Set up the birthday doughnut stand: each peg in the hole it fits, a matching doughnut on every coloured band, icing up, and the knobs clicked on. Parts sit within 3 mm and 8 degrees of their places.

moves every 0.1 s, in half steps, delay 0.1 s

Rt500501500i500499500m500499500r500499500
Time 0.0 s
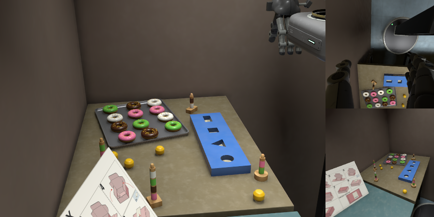C523 R608586594500600500509500400152t500408676i530590678m500590678r470590678e586435543

R492498499500502500500t500509500i500491500m500491500r500491500
R481498499500506500500t500512500i500488500m500488500r500488500
R459494501500512500500t500511499i500489499m500489499r500489499
R434490500500520500500t500508499i500490499m500490499r500490499
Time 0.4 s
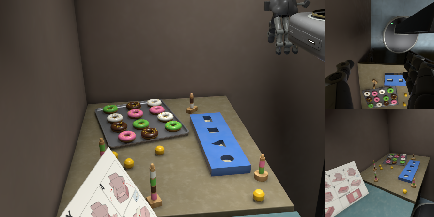C523 R603585595500600500504500400136t500419676i530578678m500578678r470578678e583435541

R412488500500526500500t500507500i500489500m500489500r500489500
R399486501500530500500t500507500i500488500m500488500r500488500
R395486500498530499500t500507500i500488500m500488500r500488500
R394486501497530501500t500507499i500488500m500488500r500488500
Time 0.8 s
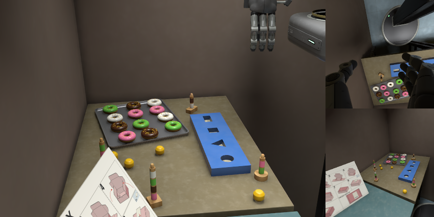C523 R582582595501600500482500402115t500427676i530565678m500565678r470565678e573437532

R392486501499532502500t500508499i500488500m500488500r500488500e464512471
R393486499499532502500t500508499i500488500m500488500r500488500
R395486500499532502500t500509500i500488500m500488500r500488500
R392484501499532502500t500510500i500488500m500488500r500488500
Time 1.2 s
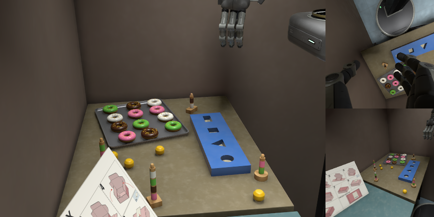C523 R561579595500600499461499408095t500434676i530553678m500553678r470553678e566439527

R392484501499532502500t500511500i500488500m500488500r500488500
R395486500499532502500t500511500i500488500m500488500r500488500
R403488501499528502500t500511500i500488500m500488500r500488500
R411488502499526502500t500512500i500488500m500488500r500488500
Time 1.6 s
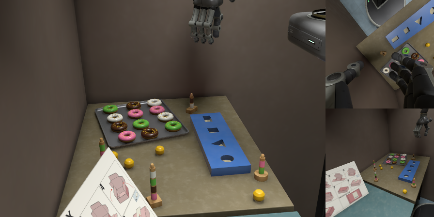C523 R535575595500600499438499421067t500447676i530537678m500537678r470537678e554447520

R431490501499520502500t500512500i500488500m500488500r500488500
R455494500499514502500t500512500i500495500m500495500r500495500
R478496500t500512500i500496500m500496500r500496500
R493498502t500512500i500498500m500498500r500498500
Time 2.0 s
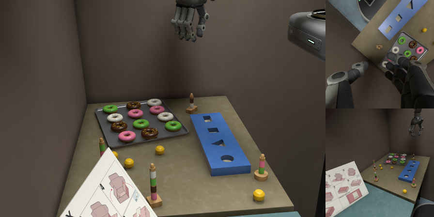C523 R524574596499600499430498429046t500458676i530527678m500527678r470527678e550450519

Rt500512500
R500500500t500502500i500497500m500497500r500497500
Rt500501500i500499500m500499500r500499500
Rt500502500i500499500m500499500r500499500
R500502500t500511498i500496499m500496499r500496499
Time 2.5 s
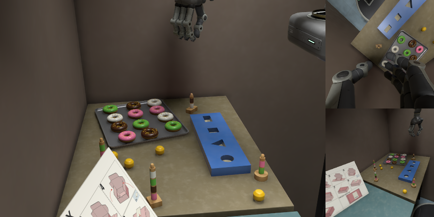C523 R523574596499600499430498429034t500467676i530525678m500525678r470525678e550450519

R500510500t500502500i500499500m500499500r500500499e506508502
R500522500t500507498i500497499m500497499r500497499e506518502
R502530501500502500500t500499501i500503501m500503501r500503501e502530501
R502538501e500538500
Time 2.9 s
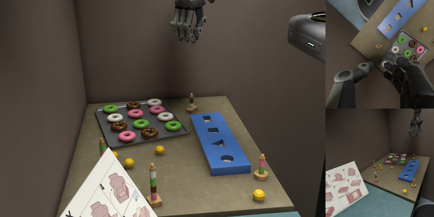C523 R523577596498600499430498429025t500474675i530522678m500522678r470523677e551454519

R500548500e497544501
R500550500i500501500m500501500r500501500e496544500
R500544500e498540499
R500538500e500538500
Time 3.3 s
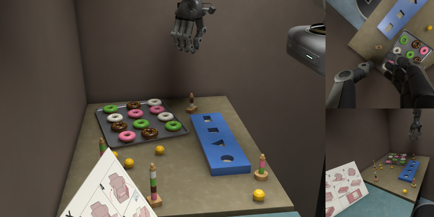C523 R523588596499600499429498429030t500472676i530525678m500525678r470525678e550464520

R500538500e500538500
R500538500e501538498
R500540500e501540498
R500540500e500540500
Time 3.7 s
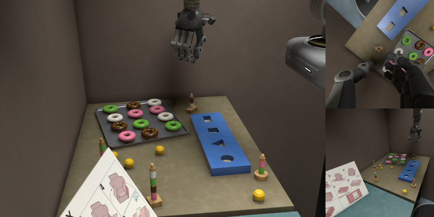C523 R523597596499600499429498429030t500472676i530525678m500525678r470525678e550472520

R500538500e500538500
R500536500e503536499
R501538498e503538499
R501542498e500540500
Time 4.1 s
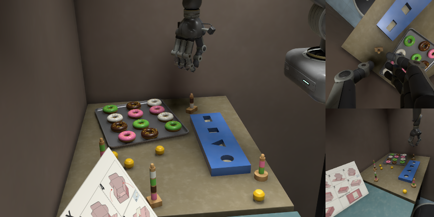C523 R523605596499600499429498429030t500472676i530525678m500525678r470525678e550481520

R500538500e501540498
R500540500e501540498
R500538500e500540500
R502538501e500540500
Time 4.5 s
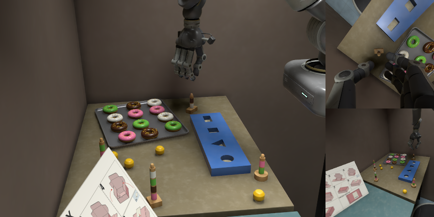C523 R523613596498600499429498429030t500472676i530525678m500525678r470525678e550488520

R500540500e500540500
R500540500e500540500
R500538500e500538500
R500532500e503536499
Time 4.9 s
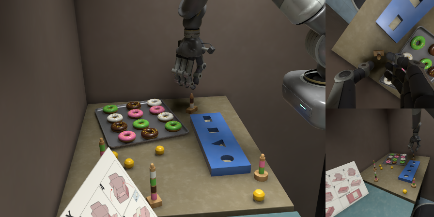C523 R523623596499600499429498429030t500472676i530525678m500525678r470525678e550499520

R500524500e506532496
R500514500e505520498
hold
hold
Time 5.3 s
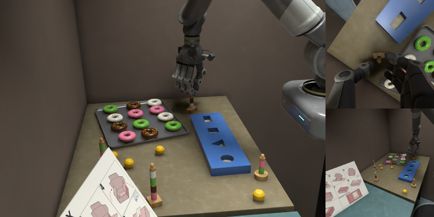C523 R523627596498600499429498429030t500472676i530525678m500525678r470525678e551503519

hold
hold
hold
R502508501
R502516501
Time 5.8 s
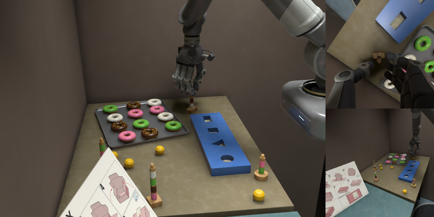C523 R523628596499600499429498429030t500472676i530525678m500525678r470525678e551503519

R502530501
R500542500
R500548500
R500546500
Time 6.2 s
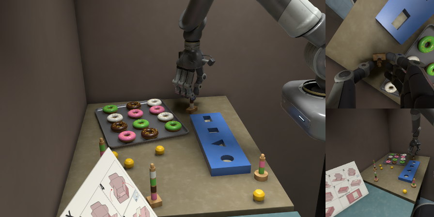C523 R524634596499600498429498429030t500472676i530525678m500525678r470525678e548506521

R502534501
R500520500
R500510500502500501500
R500506500
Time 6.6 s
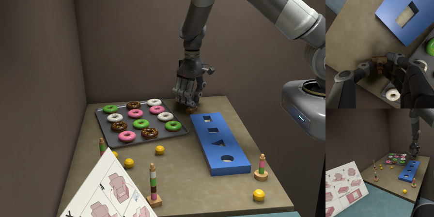C523 R524641596499600498429498429030t500472676i530525678m500525678r470525678e545510523

hold
hold
R500500500t500505500i500495500m500495500r500496500
Rt500513500i500488500m500488500r500488500
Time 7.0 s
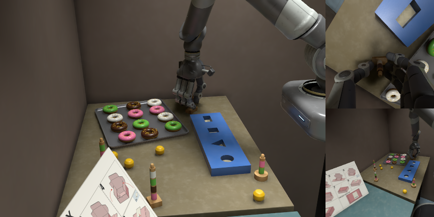C523 R524642596498600499429498429028t500473676i530524678m500524678r470525678e545510523

Rt500510500i500492500m500492500r500492500
Rt500504498i500498499m500498499r500498499
Rt500506498i500496499m500496499r500497499
Rt500507497i500496499m500495498r500497499
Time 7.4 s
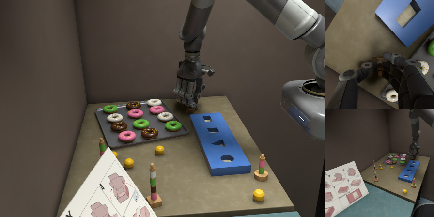C523 R524642596498600499429498429013t500481675i530517678m500518678r470517677e545510523

Rm500495499
hold
Rm500495499r500499500
Rt500504499m500494498r500499500
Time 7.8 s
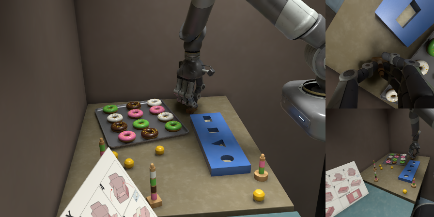C523 R524642596498600499429498429011t500483675i530513677m500518678r470514677e545510523

hold
R500498500
R500488500
R501478498500498500500
R505470487500492500500
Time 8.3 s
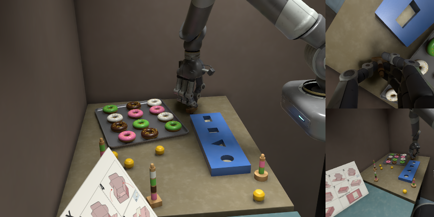C523 R524640596498600499430498429011t500483675i530513677m500517678r470513677e546509522

R509466476498486499500
R514470465497476501500
R519476458497468501500
R521480452497466501500
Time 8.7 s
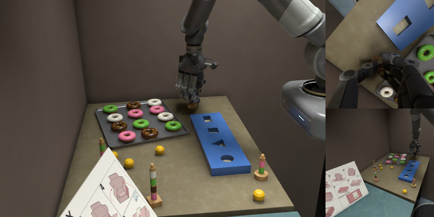C523 R526634590498600498441497420011t500483675i530513677m500517678r470513677e552502517

R522484449497464501500e544462485
R523488447497464501500
R522488449497464501500
R520490448496464500500
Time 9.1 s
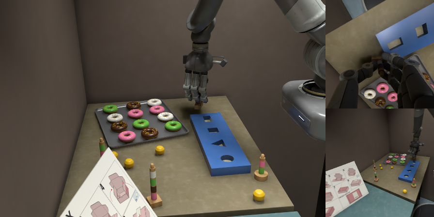C523 R531631578497600496465495407011t500483675i530513677m500517678r470513677e562494514

R520492448496464500500
R518494453496468500500
R515498461497474501500
R512506470498482499500
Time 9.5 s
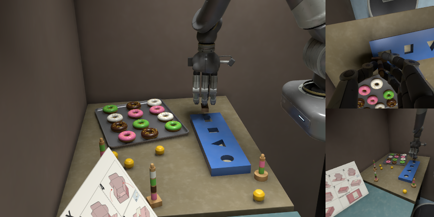C523 R535629568498600493490493401011t500483675i530513677m500517678r470513677e570489511

R507510481498492499500
R503508493498498499500
R501504498
hold
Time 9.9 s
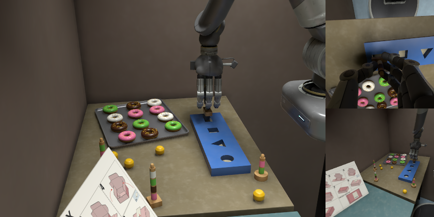C523 R536630564499600492496492400011t500483675i530513677m500517678r470513677e570489511

R500500500
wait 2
R500506500500498500500
R498510499499496497500
R498514499
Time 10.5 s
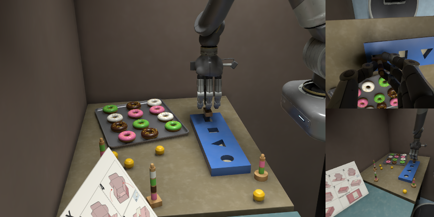C523 R536632564499600491497491400011t500483675i530513677m500517678r470513677e568490511

R498518499
R500518500
R500518500
R500518500
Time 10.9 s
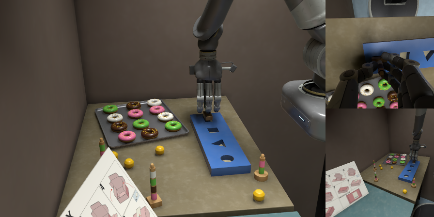C523 R536635564500600491498491400011t500483675i530513677m500517678r470513677e565492512

R500518500
R500516500
R500512500
R500508500
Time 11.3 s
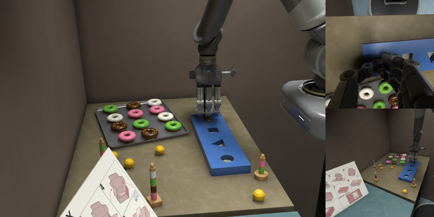C523 R536639564500600491498491400011t500483675i530513677m500517678r470513677e562494513

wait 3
Rt500502499m500496499
Rt500501500m500499500
Rt500498500i500502500m500502500r500502500
Rt500497500i500503500m500503500r500503500
Rt500496500i500505500m500504500r500505500
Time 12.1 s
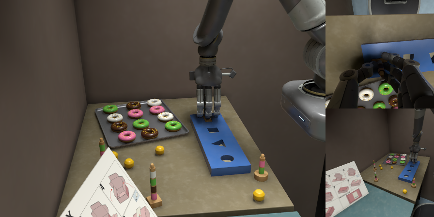C523 R536640564500600491498491400013t500482675i530513677m500519679r470514677e562494513

Rt500494500i500508500m500505499r500507500
Ri500507501m500503500r500506501
Rt500495501i500506501r500505501
hold
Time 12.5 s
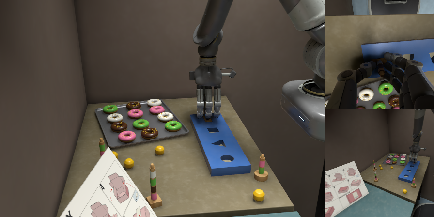C523 R536640564500600491498491400022t500478675i530520677m500523678r470520677e562494513

hold
Rt500499500
hold
Rr500501500
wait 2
R500488500
R500474500
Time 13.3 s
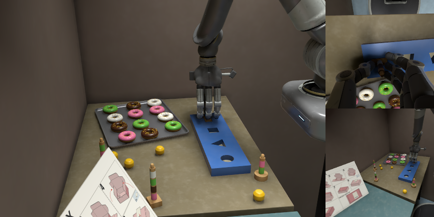C523 R536640564500600491498491400025t500475676i530523678m500523679r470523678e562494513

R496450494
R486430486500502500500t500498500i500502500m500502499r500502500
R467424470501504498500
R449430454501508498500i500502500m500502500
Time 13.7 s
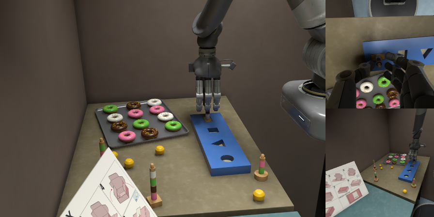C523 R534627562500600491496491400027t500474676i530524678m500524678r470524678e572488508

R435446440501510496500
R428462433501510496500
R423478427501510496500e489508468
R422488426501510496500e480514469
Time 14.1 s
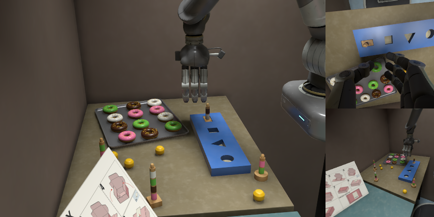C523 R519617549501600493489493401029t500473676i530525678m500526678r470525678e574487499

R421492428499512497500
R422494426499512497500
R422494426501510498500
R422496426501510498500
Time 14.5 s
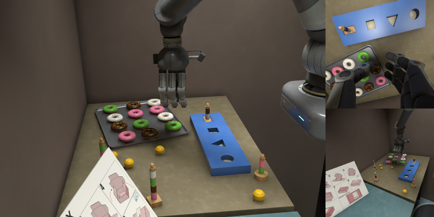C523 R501615533504600493480494402030t500473676i530525678m500526678r470525678e567492491

R421496428501510498500
R421496428501510498500
R423494429501512498500
R423494427501512498500
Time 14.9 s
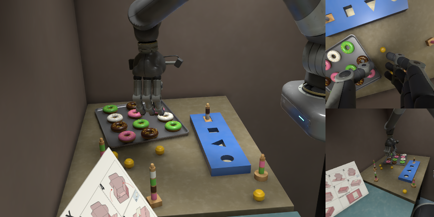C523 R486614519505600494473496404030t500473676i530525678m500526678r470525678e561498485

R423496427499510497500
R421498428499510497500
R421498428501512498500
R423498429501512498500
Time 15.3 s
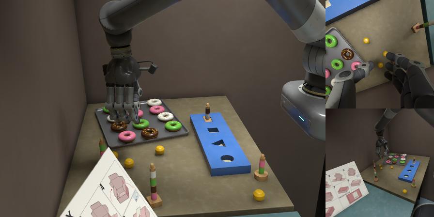C523 R466613501508600494464498407030t500473676i530525678m500526678r470525678e549511479

R430502436500508500500
R441506447498506499500
R461510463
R478512480
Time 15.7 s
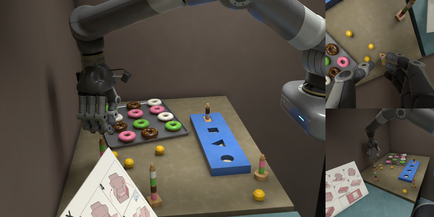C523 R452613488509599494458499409030t500473676i530525678m500526678r470525678e540522478

R490508492
hold
hold
hold
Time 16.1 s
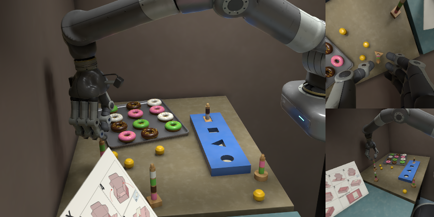C523 R450615486509599494458498409030t500473676i530525678m500526678r470525678e539524478

hold
hold
R499510502
R501522503502502501500
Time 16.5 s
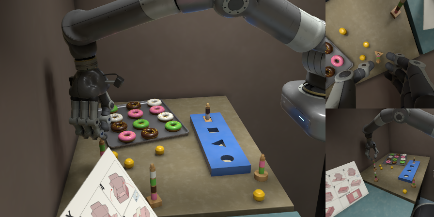C523 R450616486509599494458498409030t500473676i530525678m500526678r470525678e539524478

R501540503
R501554503e491516496
R501566503e488520497
R501568503
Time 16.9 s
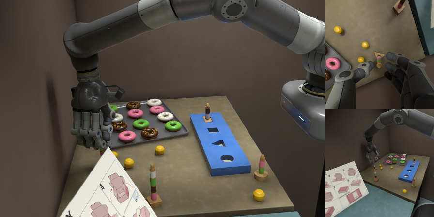C523 R450627487509599494457499410030t500473676i530525678m500526678r470525678e537527477

R502566501
R500560500
R500544500
R500528500
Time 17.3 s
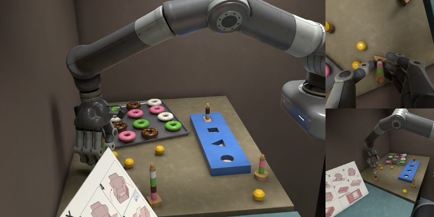C523 R450639487509599494457499410030t500473676i530525678m500526678r470525678e535532476

R500514500
R500506500
hold
R500500500t500504500i500496500m500495500r500496500
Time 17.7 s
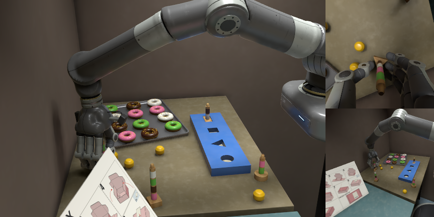C523 R450642487508599494457499410030t500473676i530525678m500526678r470525678e534534475

Rt500512500i500488500m500487500r500488500
Ri500488500
Rt500503499i500499499m500498499r500499499
Rt500506498i500498499m500497499r500498499
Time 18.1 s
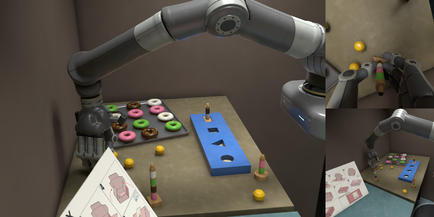C523 R450642487508599494457499410012t500481676i530515678m500517679r470516678e534534475

Rt500507497i500498499m500496498r500498499
Rt500506498
Rm500495498
Rm500494498
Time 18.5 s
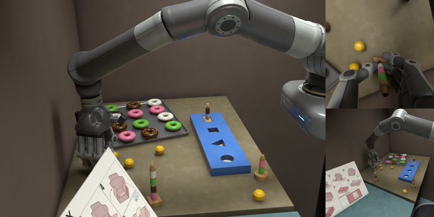C523 R450642487508599494457498410011t500483675i530514677m500517678r470514677e534534475

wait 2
R500488500
R504476501
R517464507500498500500
R534460511500494500500
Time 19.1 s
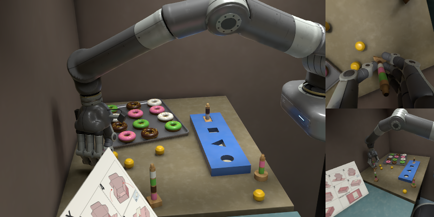C523 R451639487508600494458498409011t500483675i530513677m500517678r470514677e536531475

R559462519499486502500
R583470528499480502500
R595478533499478502500
R596486534499476502500e560430506
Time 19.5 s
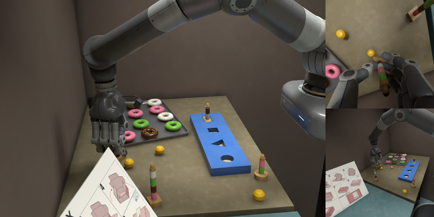C523 R465631492507600494468497405011t500483675i530513677m500517678r470514677e547515473

R596492534500474500500e557434514
R598492534500476500500e554442515
R596494534499476502500
R596496534499476502500
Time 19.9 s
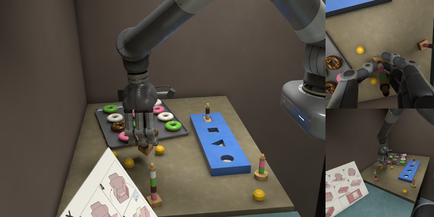C523 R484629498506600495484496401011t500483675i530513677m500517678r470514677e557504475

R598494534498474499500
R598494534498476499500
R596496534498476499500
R596496534498476499500
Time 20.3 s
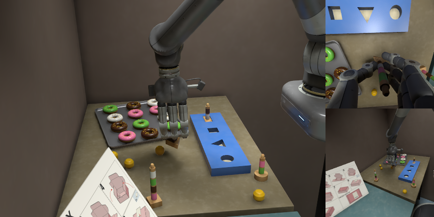C523 R509628506505600494506494400011t500483675i530513677m500517678r470514677e573491483

R596498534498476499500
R595500533498476499500
R585502529500480500500
R571506526500486500500
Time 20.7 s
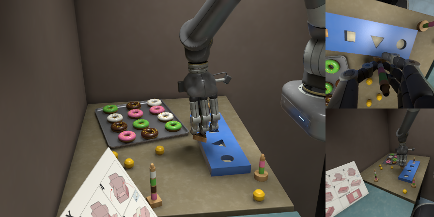C523 R530628513505600493524492403011t500483675i530513677m500517678r470514677e586483493

R547510516500492500500
R524510509
R509508504
R502504501501500498500
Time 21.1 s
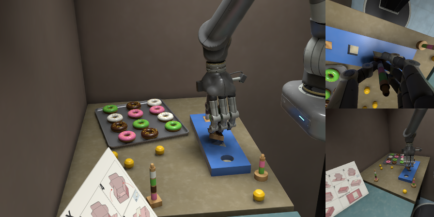C523 R539630516505600493529492405011t500483675i530513677m500517678r470514677e589482496

hold
hold
hold
R499500502501500498500
